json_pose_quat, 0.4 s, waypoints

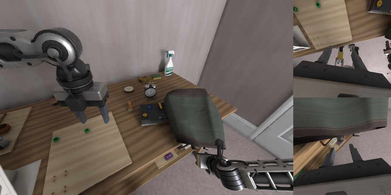R 367 -276 766, 64 -7 -77, -10 -99 1, 45. L 344 163 1066, 0 0 -100, 0 -100 0, 61. Base. Head 0 38. Camera 126 0 1321, 79 0 -61, 0 -100 0
{"right": {"position": [0.367, -0.276, 0.766], "rotation": [0.021, 0.939, -0.047, 0.340], "gripper": 0.045}, "left": {"position": [0.344, 0.163, 1.066], "rotation": [0.001, 1.000, 0.002, 0.001], "gripper": 0.061}, "base": [0.000, 0.000, 0.000], "head": [0.002, 0.662]}

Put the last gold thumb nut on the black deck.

{"right": {"position": [0.390, -0.275, 0.731], "rotation": [0.035, 0.924, -0.085, 0.372]}, "head": [0.004, 0.662]}
